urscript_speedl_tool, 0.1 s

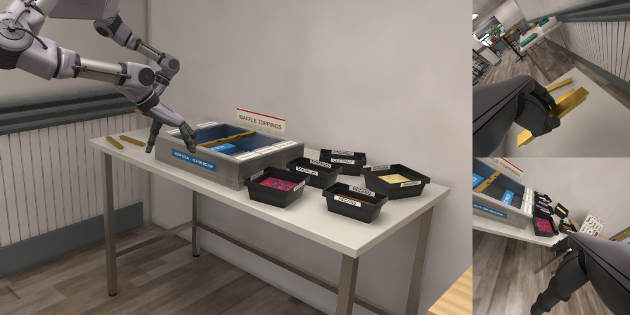R -171 413 1310, 0 100 0, 95 0 31, 96, tips 15 -12 123, 26 105 124, 5 106 125, -16 106 122, -40 102 103. L -372 506 2125, -5 100 7, 70 -1 71, 14, tips 15 -33 124, 22 -62 126, 5 -61 125, -12 -59 122, -30 -56 109. Base. Camera 1427, 1 31 95, 100 -4 0

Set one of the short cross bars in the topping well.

speedl(in_tool([0.000, 0.000, 0.000, 0.00, 0.00, 0.00]), a=5) # right
rq_move(0) # right
set_thumb([0.000, 0.000, 0.000]) # right
set_index([0.000, 0.000, 0.000]) # right
set_middle([0.000, 0.000, 0.000]) # right
set_ring([0.000, 0.000, 0.000]) # right
set_little([0.000, 0.000, 0.000]) # right
speedl(in_tool([0.004, -0.002, -0.065, 0.00, 0.00, 0.00]), a=5) # left
rq_move(253) # left
set_thumb([0.000, 0.000, 0.000]) # left
set_index([0.000, 0.000, 0.000]) # left
set_middle([0.000, 0.000, 0.000]) # left
set_ring([0.000, 0.000, 0.000]) # left
set_little([0.000, 0.000, 0.000]) # left
set_base([0.000, 0.000, 0.00])
